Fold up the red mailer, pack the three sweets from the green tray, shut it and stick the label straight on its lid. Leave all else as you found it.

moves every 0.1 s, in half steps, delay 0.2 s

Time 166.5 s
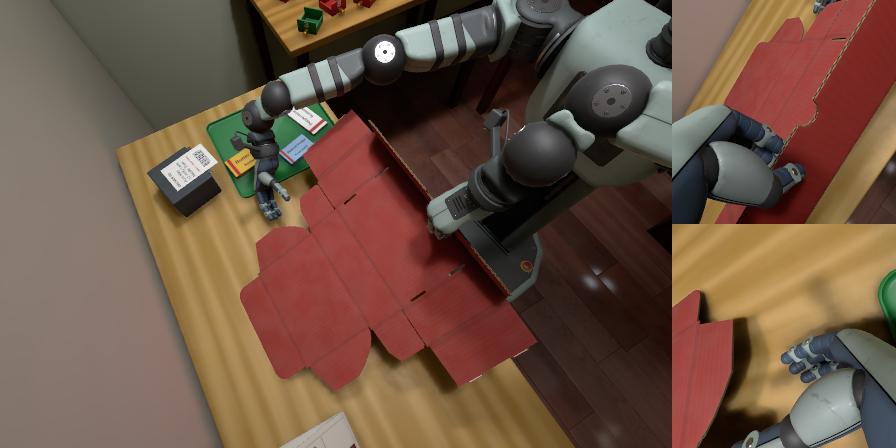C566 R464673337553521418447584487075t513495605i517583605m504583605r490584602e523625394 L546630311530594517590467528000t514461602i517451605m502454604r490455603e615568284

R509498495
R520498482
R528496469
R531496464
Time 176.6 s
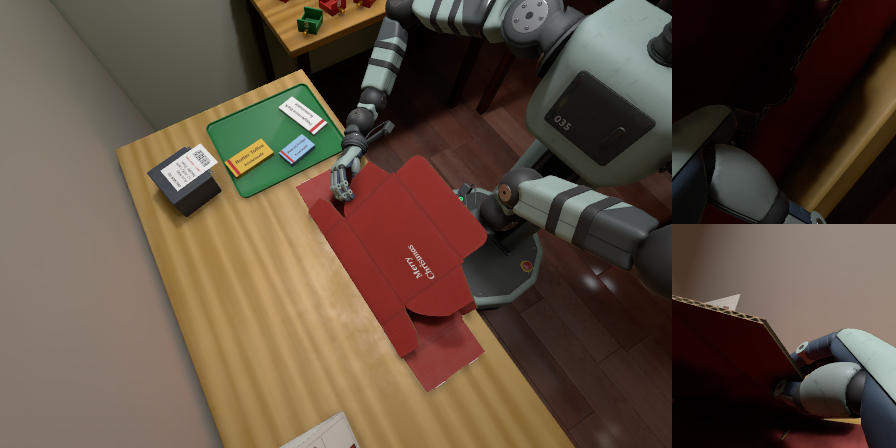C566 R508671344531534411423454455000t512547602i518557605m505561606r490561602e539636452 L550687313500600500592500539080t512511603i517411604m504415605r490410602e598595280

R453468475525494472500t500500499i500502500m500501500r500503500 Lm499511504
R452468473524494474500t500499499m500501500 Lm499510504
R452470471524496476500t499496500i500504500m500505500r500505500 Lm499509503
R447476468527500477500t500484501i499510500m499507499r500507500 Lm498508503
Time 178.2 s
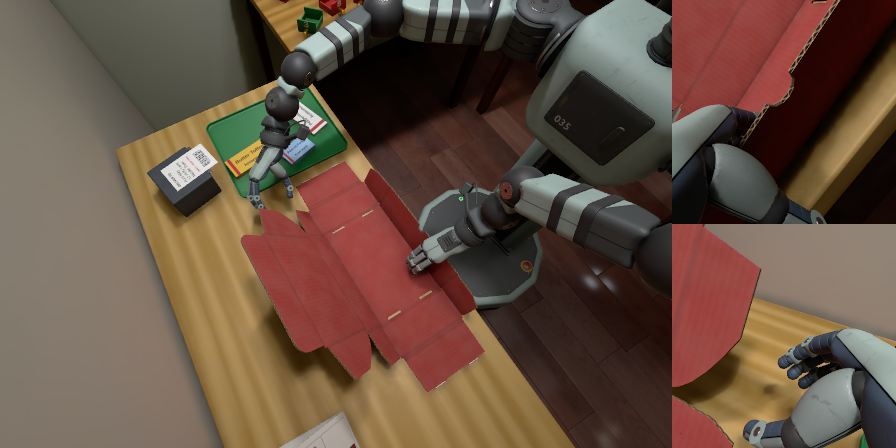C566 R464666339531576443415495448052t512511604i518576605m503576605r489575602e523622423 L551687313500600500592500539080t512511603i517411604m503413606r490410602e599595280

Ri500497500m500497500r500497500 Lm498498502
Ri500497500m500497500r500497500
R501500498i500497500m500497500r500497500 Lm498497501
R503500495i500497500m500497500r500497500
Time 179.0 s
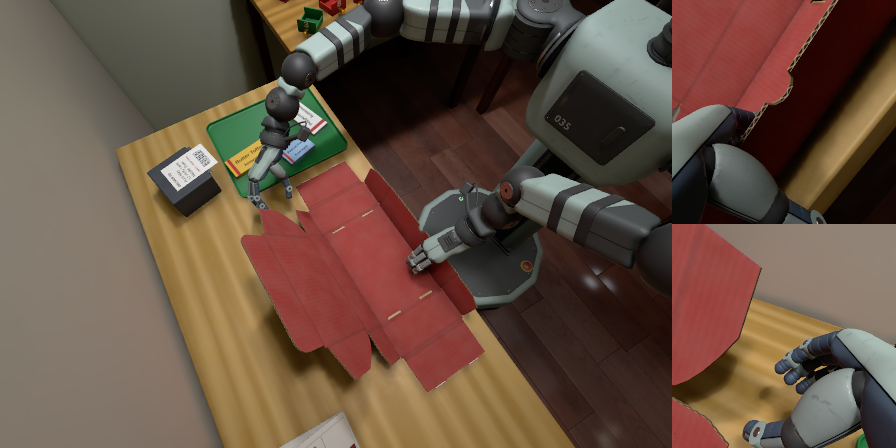C566 R464667338530577443415494448045t512511604i517568605m503569605r490569602e523622423 L551687313500600500592500539080t512511603i517411604m503412605r490410602e599595280

Lm498495501
R511512501509504508500
R522524504520506517500 Lm498495501
R527528506523508522500 Lm498494501
R529530506523508522500
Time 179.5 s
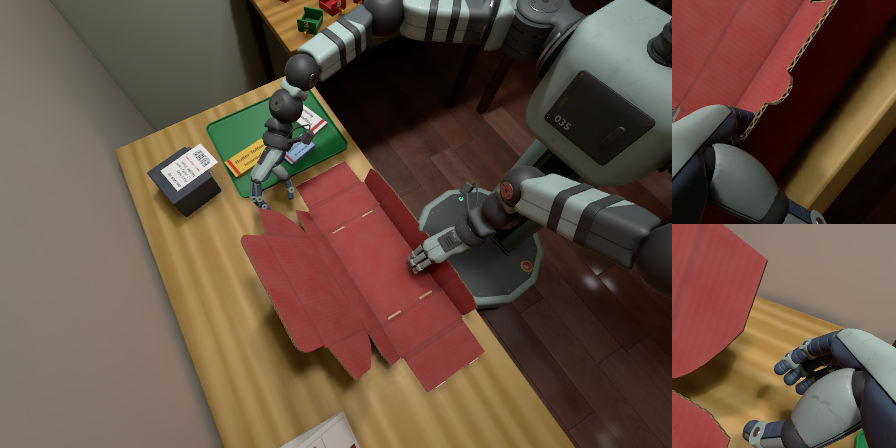C566 R466669339524582448414493449045t512511604i517568605m503569605r490569602e524622426 L551687313500600500592500539080t512511603i517411604m503412605r490410602e598595280

R536532502523506520500 Lm498494501
R542534494522506518500 Lm498494501
R548528487514504512500 Lm498493501
R554518484508502506500
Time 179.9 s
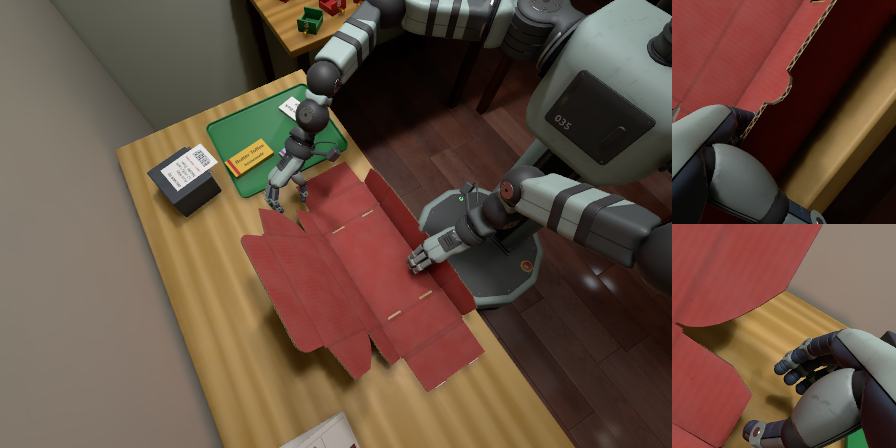C566 R474676340508592462413487452045t512511604i517568605m503569605r490569602e525621429 L551687314500600500592500539080t512511603i517411604m503412605r490410602e598595280

R556500498511500501500
R556486512515498502500
R560480513521496502500e499486504 Lm498492500
R563482502526496503500e492478480
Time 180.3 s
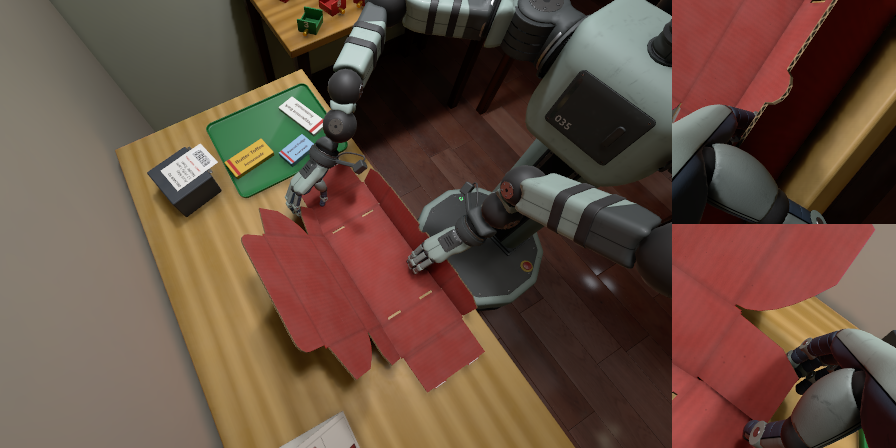C566 R485677340504595470413488452045t512511604i517569605m503569605r490569602e525620431 L551687313500600500592500539080t512511603i517411604m503412606r490410602e598595280

R561480482530498503500e483470443
R556478464533498505500 Lm498492499
R545480449528498504500i501498500
R532484440520498502500e494454397 Lm498491499
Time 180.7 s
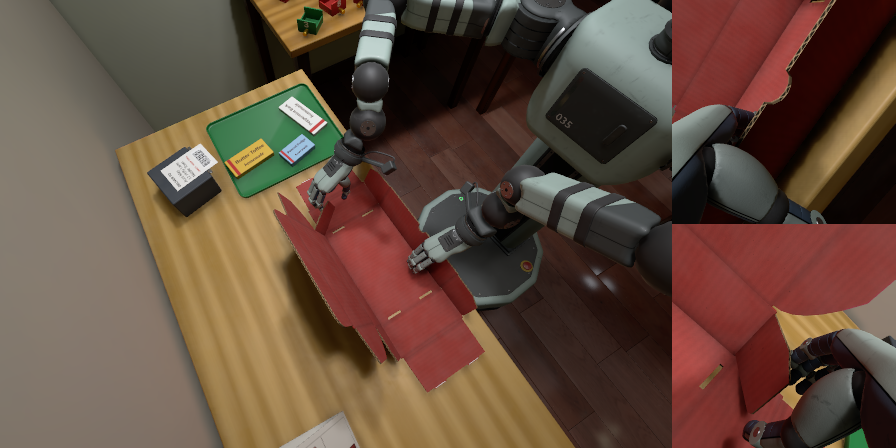C566 R498673339501600490414496449045t512511604i517569605m503569605r490569602e523614421 L551687314500600500592500539080t512511603i517411604m503411605r490410602e598595280

R518492434511500501500e503454413
R505500432504500501500e507472425 Lm498491500
R492510431e507492433
R485518436i500500501
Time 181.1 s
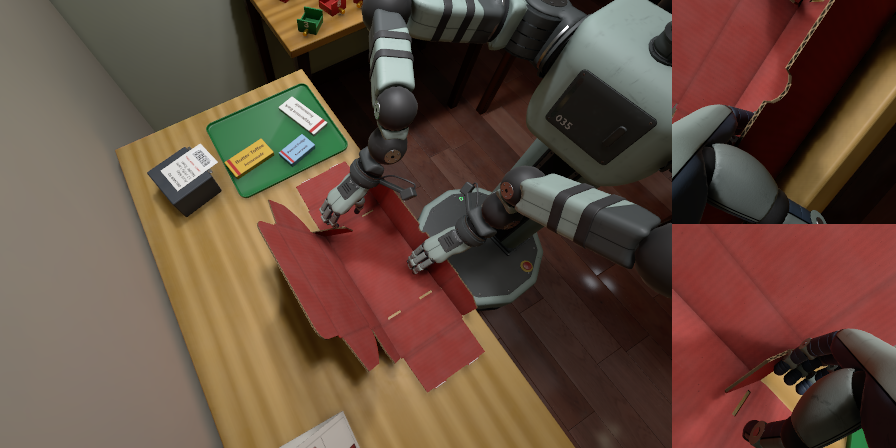C566 R502671326500600500414500448044t512511604i518567605m503569605r490569602e522606402 L551687314501600500592499539080t512511603i517411604m504411605r490410602e598595280

R482522447
R484522461 Lm498491501
R490514480i500501500
R496504493
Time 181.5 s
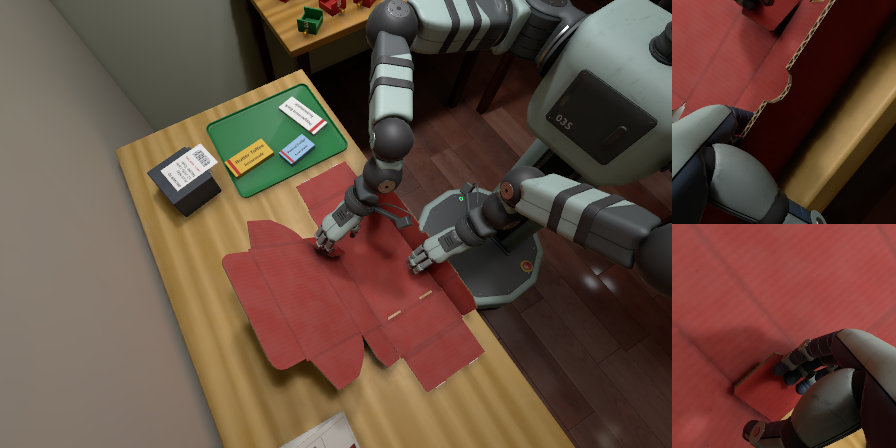C566 R499674315500600500414500448044t512511604i518566606m503569605r490569602e524607391 L551687313501600500592499539080t512511603i517411604m504411605r490410602e598595280

R494488502i500502499 Lm497490500
R492470507i500502500
R488452510i500502500 Lm497490499
R485444513i500502500
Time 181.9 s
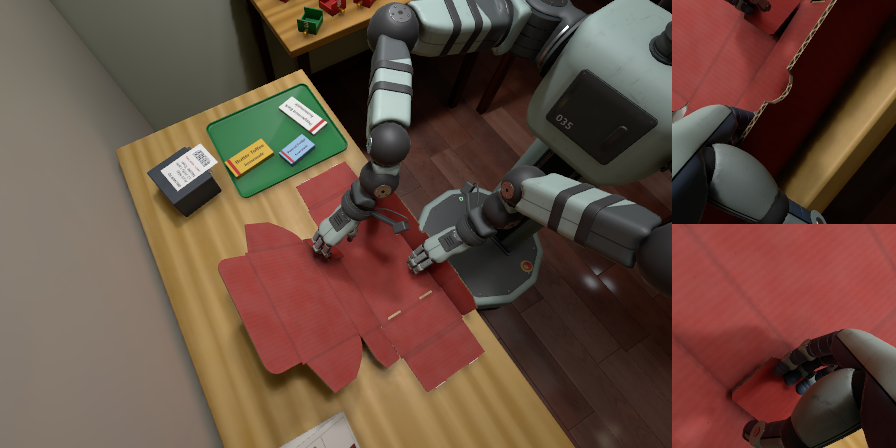C566 R498672315500600500415500448044t512511604i518567605m503569605r490569602e524606391 L551687314500600500592500539080t512511603i517411604m504411606r490410602e598595280

R487452512
R490466507i500499500
R494482502i500499500 Lm497490498
R496494499
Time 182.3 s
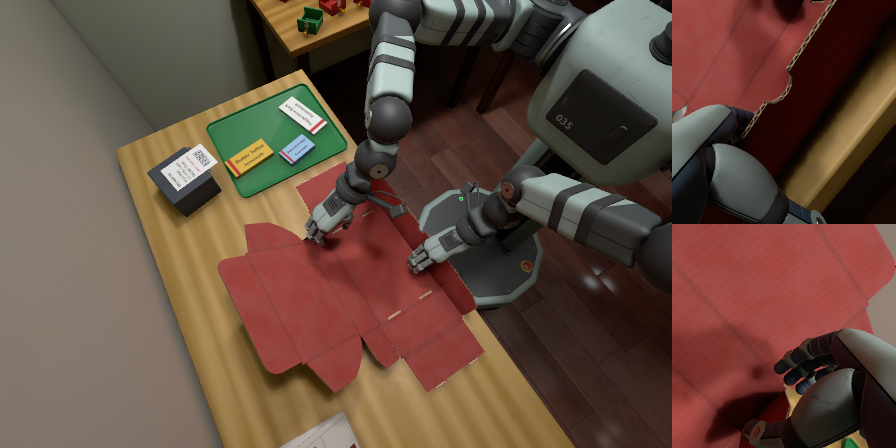C566 R495661318500600500414500448045t512511604i518569605m503569605r490569602e524600394 L551687314500600500592500539080t512511603i517411604m503411606r490410602e598595280

Lm497490498
R499502498
hold
hold
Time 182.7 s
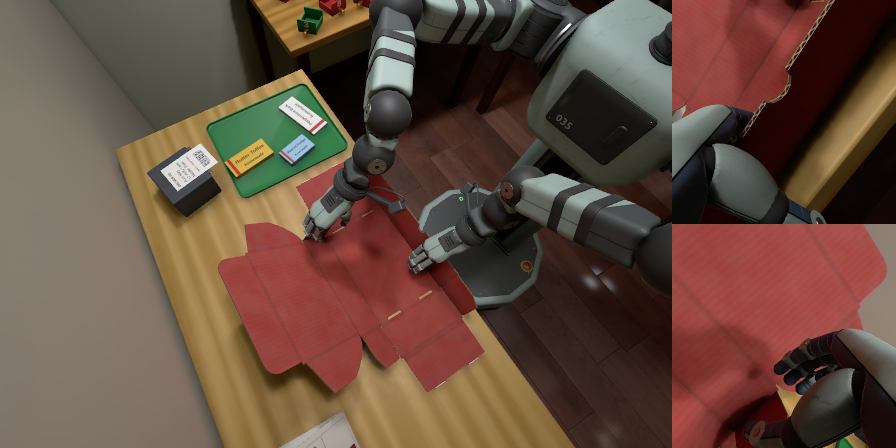C566 R495660318500600500414500448045t512511604i518568605m503569605r490569602e525600394 L551687314501600500592499539080t512511603i517411604m503410605r490410602e598595280

R510502518e495508525
R521502542e492504544
R529504562e497486559 Lm497490500
R537504574e503472572 Lm498493501
R543508581501500498500e506476575
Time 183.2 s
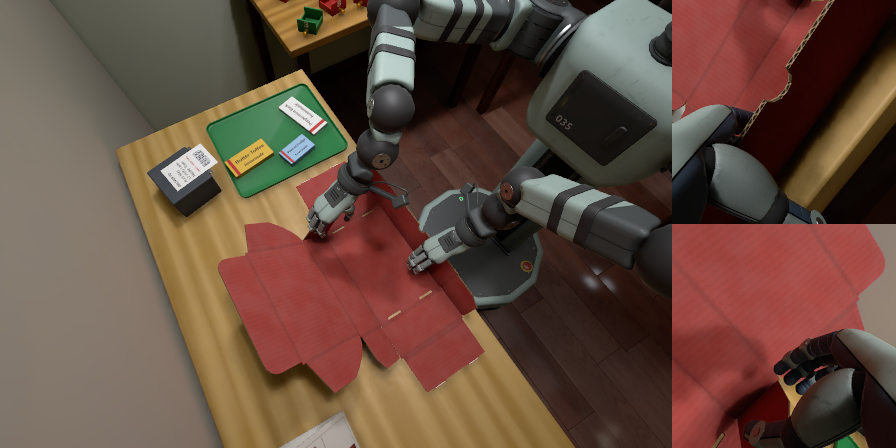C566 R498661324500600500414500448045t512511604i518568605m503569605r490569602e524599402 L551687313501600500592499539080t512511603i517411604m503406604r490410602e598595280

R545510580503500495500e510480568 Lm499500502
R546518576508500491500e510484555 Lm500504502
R551524572509500487500e512486547 Lm500508503
R552528568510500484500e511490545 Lm501510503
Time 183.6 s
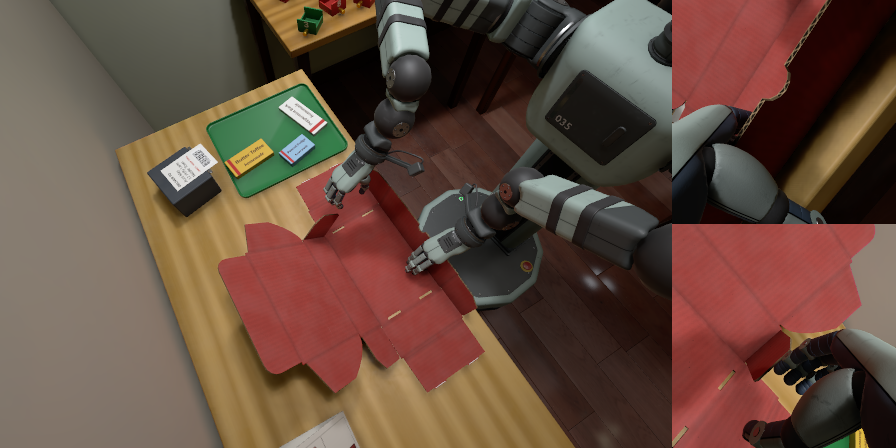C566 R506662340501600500414501448045t512511604i518568605m503569605r490569602e525595415 L551688313501600500592499539080t512511603i518411604m502398603r490410602e598595280

R551530566510500484500 Lm501512504
R542536556507500489500 Lm501514504
R527544542 Lm501516504
R500544515496500507500 Lm502518504
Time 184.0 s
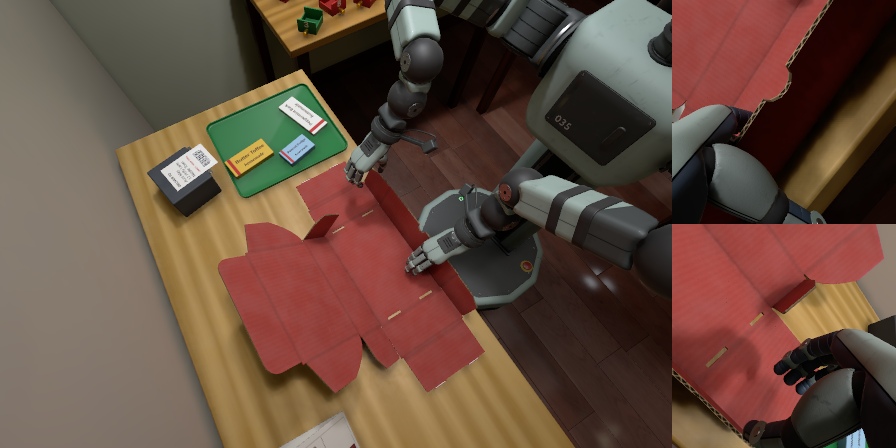C566 R519669357512599507415514449045t512511604i518568605m503569605r490569602e528595427 L551688313501600500592499539080t512511603i518412604m502399603r490410602e598595280

R475538487491500517500 Li500501500m502520504
R459518468490500516500 Li500501500m502521504
R451496463493500511500 Li500502500m502523503
R452484458496500507500 Li499503501m502523503
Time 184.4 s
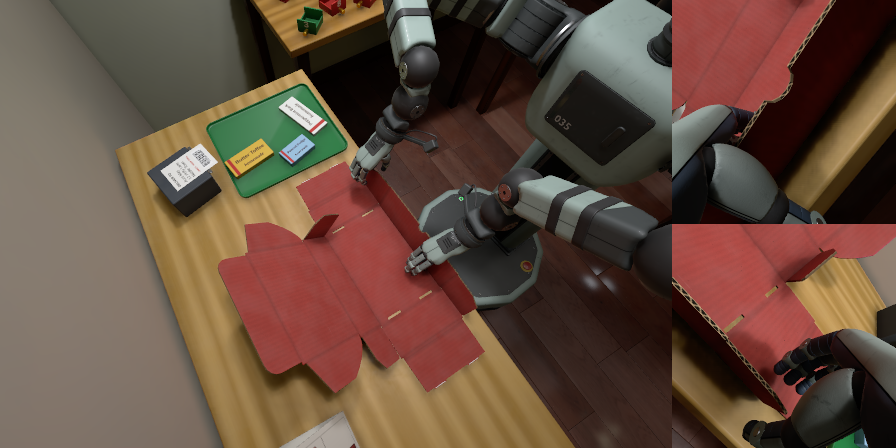C566 R517678359506600504415507448045t512511604i518568605m503569605r490569602e526600428 L551688313501600500592499539080t512511603i518413604m502402603r490410602e598595280

R458482452498500507500 Li499505501m502523503
R474482441497500505500 Li499506502m501523503
R491482436e492492440 Lm501522503
R512484436t501501501e494494437 Li499506502m501521503
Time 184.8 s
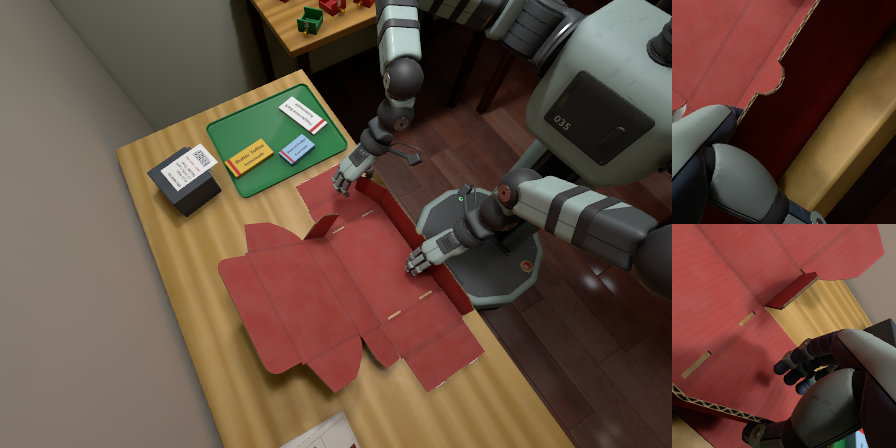C566 R507675349500600501414500448046t512510604i518568605m503569605r490569602e525598420 L550688312500600500592500540080t512511603i518415605m503408604r490410602e598595280

R528486441e499488434
R543492449t502501501 Li498504501
R556496458 Lm502517503
R562502471t503501500
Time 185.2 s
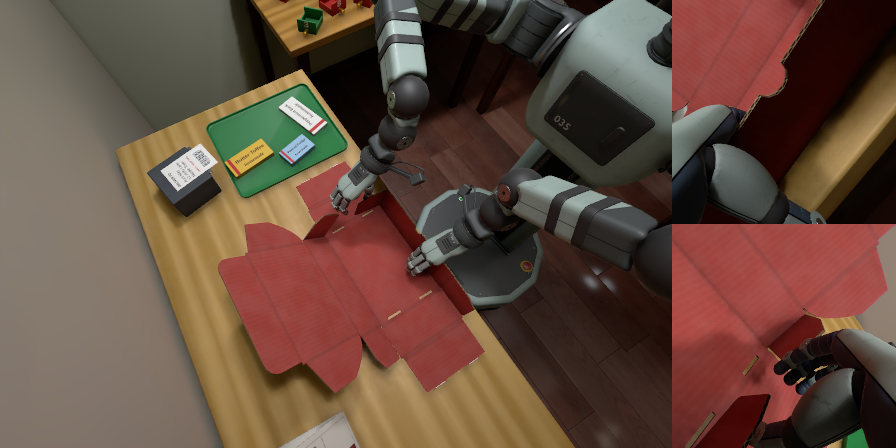C566 R509672337500600500415500448046t511510605i518568605m503569605r490569602e524596410 L550687312500600500592500540080t512511603i518418606m503412604r490410602e598595280

R563510481 Li499502500m502515503
R556514492t502500499 Li500500499m502514503
R546514499e512484465 L512522505
R526510503e509484481 Li500499499m501513503
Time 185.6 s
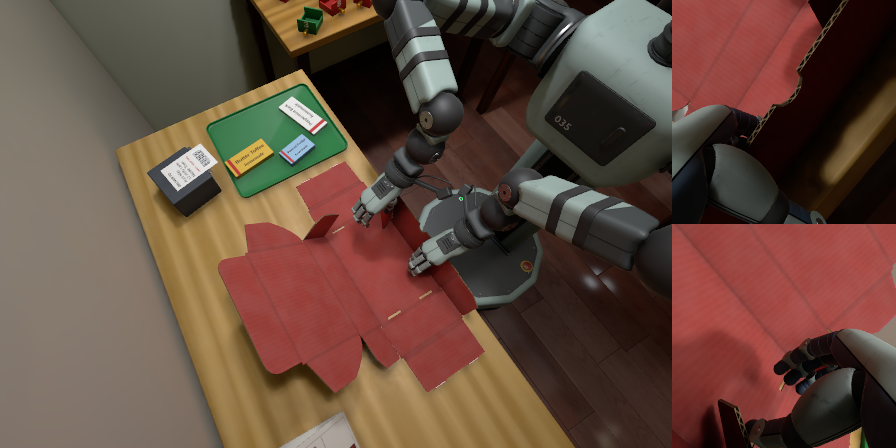C566 R523673330499600500415499448044t513512605i518568605m503569605r490569602e526593395 L550687312500600500592500540080t512511603i516420606m504413605r490410602e598595280

R507500502t501498500e503492497 Li501494499
R495484504t500498500 Li501493499m501513503
R490466507t500498500 Li501493499m501512503
R488450510t499498500
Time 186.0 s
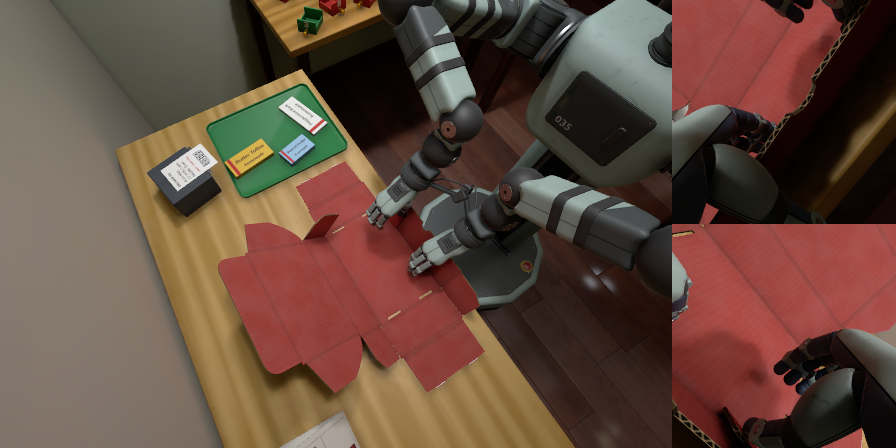C566 R527674330499600500415500448044t514512604i518568605m503569605r490569602e528590393 L550687312500600500592500540080t512511603i517416605m504413605r490410602e598595280

R487444512e511462536 Lm501511503
R487452512e516460531 Lm501511503
R490466509t499500500e513472521 Lm501510503
R495482504e505488511
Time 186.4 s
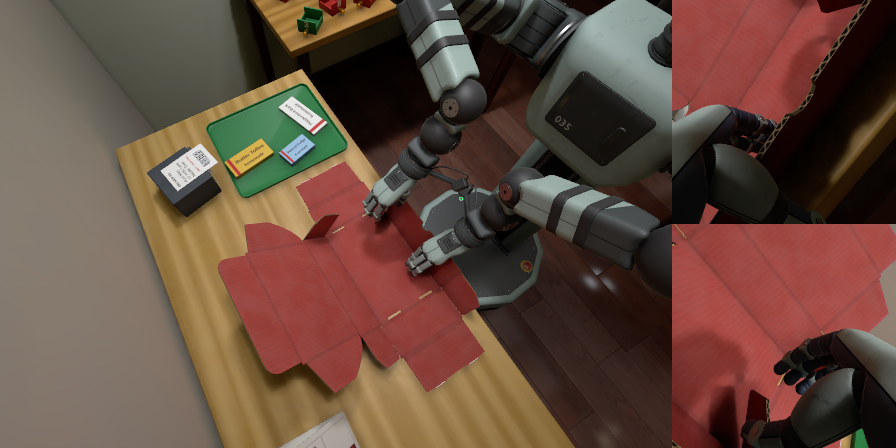C566 R524664333499600500414499448046t513510604i518568605m503569605r490569602e530583400 L550687312500600500592500540080t512511603i518411604m504412606r490410602e598595280

hold
R499500498 Lm501510502
Lm501509502
hold
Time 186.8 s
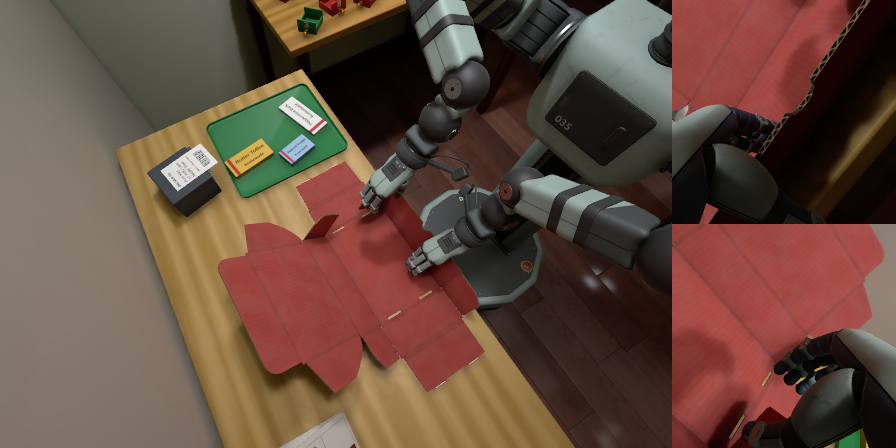C566 R523660334499600500414500448046t513510604i518568605m503569605r490569602e531581401 L551687312500600500592500540080t512511603i518411604m503412606r490410602e598595280

hold
R498502492500484500500 L509502503t500497501i500502501m500506501r500503500
R495502485500470500500 L507478502504502493500t500494501i500506501m500507500r500506500
R493502483499464498500 L501446502t500491501i500509501m500510499r499509500
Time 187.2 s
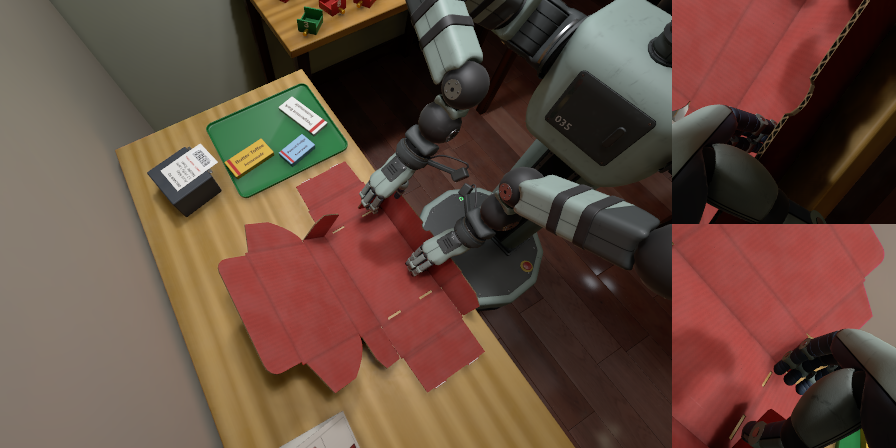C566 R523661333500600500417500444046t513510604i518568605m503569605r490569602e531582403 L551687312502600500592499540080t512510603i518411604m504412606r490410602e599594280

R495500485500464500500 L500420500500500500500t500489500i500510500m500508499r499510500
R498500486498464501500 L503412497499498502500t500489500i500510500m500509500r500511500e533450492
R497500484498464501500 L509420487499498504500t500489500i500511500m500510500r500511500
R494502481500464500500 L528458467500494500500t500494500i500505500m500505500r500505500
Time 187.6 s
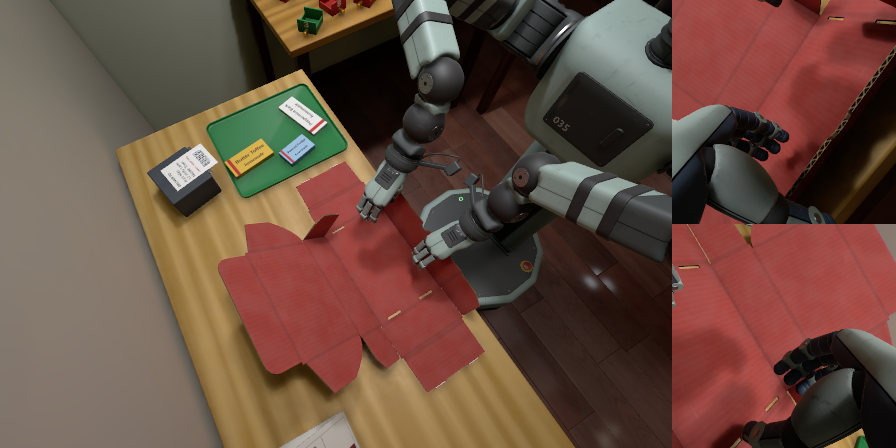C566 R521661329500600500435500424046t513510604i518568605m503569605r490569602e528586409 L551672312502600500592499540062t513498604i517423605m504424605r489422602e604584279

R494502481500464500500 L549496448501492498500t500494500i500505500m500504500r500504500
R494504481500464500500 L559518440503490495500t500496500i500502500m500501500r500503500
R495506483498464501500 L561524440503490495500t501485499i500508500m500505500
R497510484498462501500 L560524442503490495500t500499500i500502500m500501500
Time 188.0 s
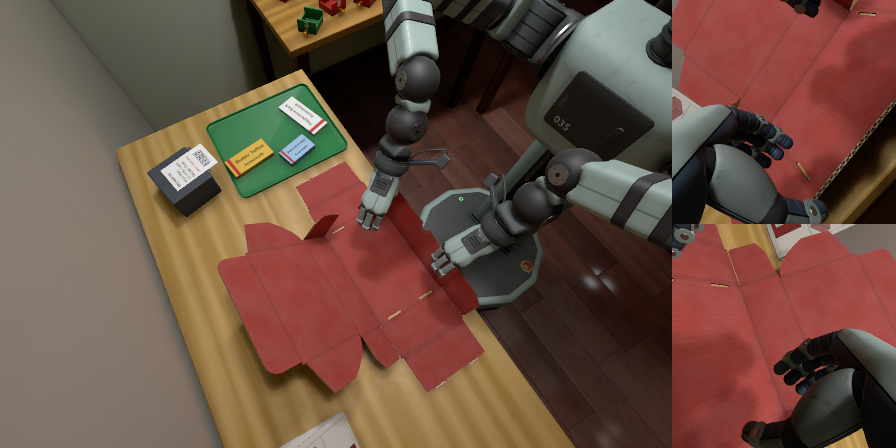C566 R519662325500600500458500409046t513510604i518568605m503569605r490569602e527589412 L559669302503600501589497545047t513491604i517430605m504431605r489429602e614581272

R498520486500464500500 L555522448503490495500e548522452
R497544489500474500500 L544518460501492498500e538522461
R500570492500484500500e484546482 L533514469499494498500
R501578498e485550486 L516506485i500499500
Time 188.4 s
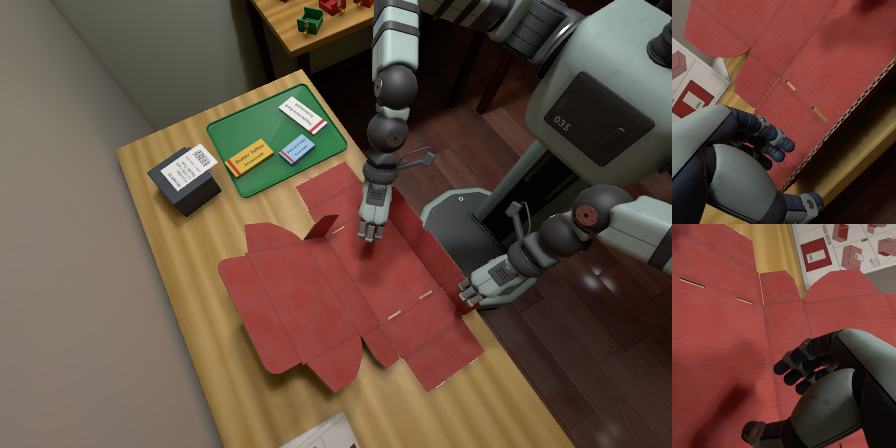C566 R518667322500600500481500402046t513510604i518568605m503569605r490569602e525594411 L570673291505600503586494551043t513488604i517433605m504432605r489431602e624585262

R501568502
R501552504
R502536501 L503498503
R502528501
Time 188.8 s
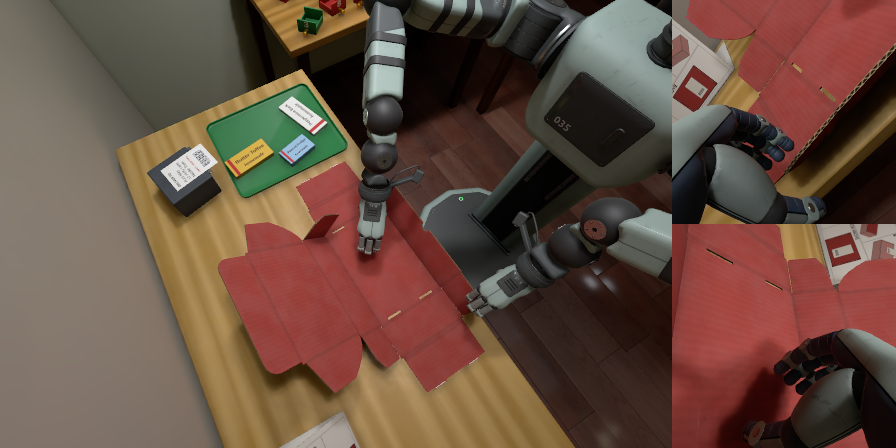C566 R518682322500600500485500401046t513510604i518568605m503569605r490569602e523603409 L572674289506600503585493552045t512489604i517432605m504432605r489431602e625585261

R502526501
R502516501
hold
hold
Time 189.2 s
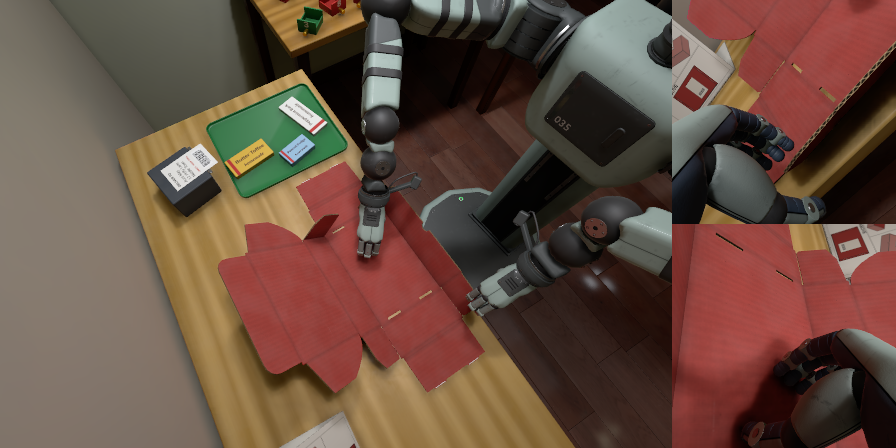C566 R518686321500600499484499401045t512510604i518567605m503568605r490569602e522605408 L573674289506600503585494552045t512489604i517432605m504432605r489431602e625585261

Rt500501501i500502500m500500501
hold
Rm500500501 L498500501
hold
Rt500502500
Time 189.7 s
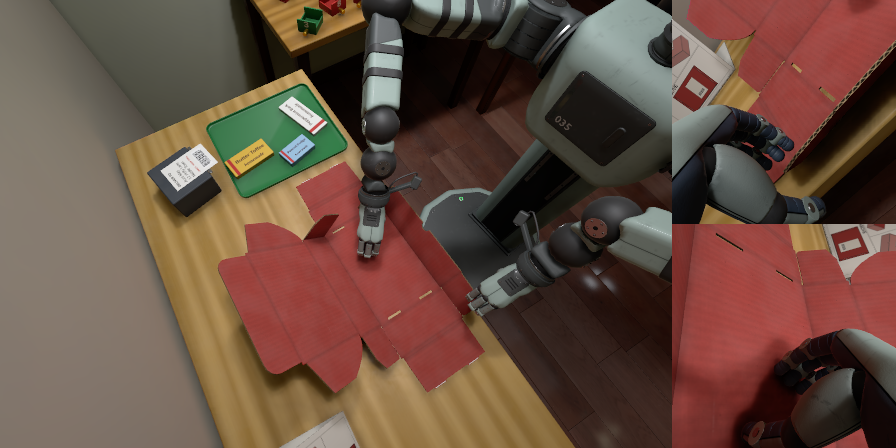C566 R518686321500600500484500401046t512510605i518568605m503568605r490569602e522605407 L572674289506600503585493552045t512489604i517432605m504432605r489431602e625585261

hold
Ri500499500
hold
R502516506t500503500 L496508495501500502500
R501522504 L488526487497500505500
R501524504m500501501 L477532480494500508500
R502524506 L463526476494500508500
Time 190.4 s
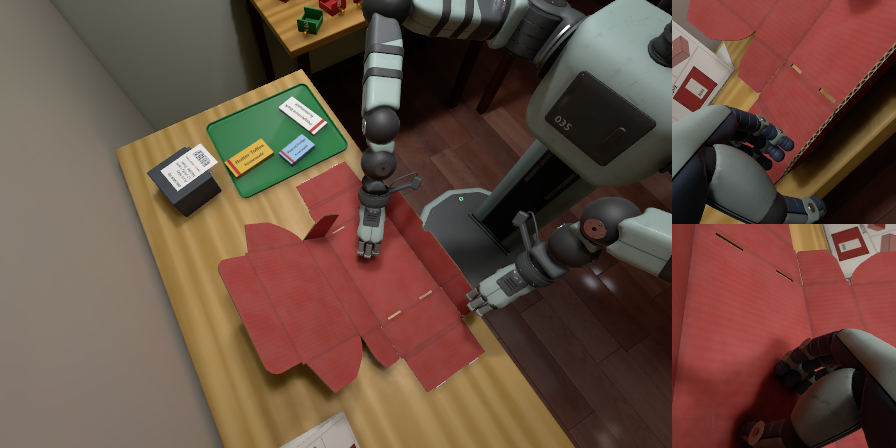C566 R518686321500600499484499401046t513509605i518568605m503568605r490569602e522605407 L571675288505600503585494552045t512489604i517432605m504432605r489431602e625588260

Rt501505500 L454512472
Ri500501500m500503501 L448492472499500502500
Rt501506500 L445478477
Rm500504501 L443474484e486500508
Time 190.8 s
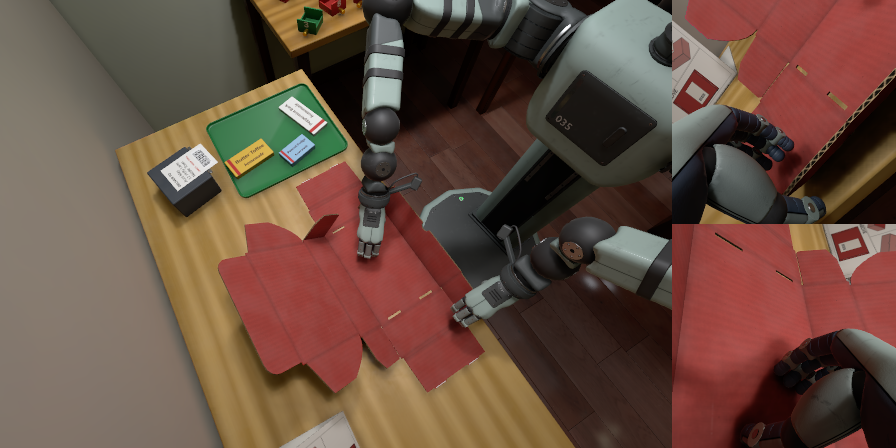C566 R518686321500600500484499401046t512508604i518567605m503566605r490569602e522605407 L563680283501600500586500552045t512490604i517432605m504432605r489431602e623591259

Rt501507500 L441476497
L443478513
Rm500504501 L449480532
Rt501508500 L456484547t502498500
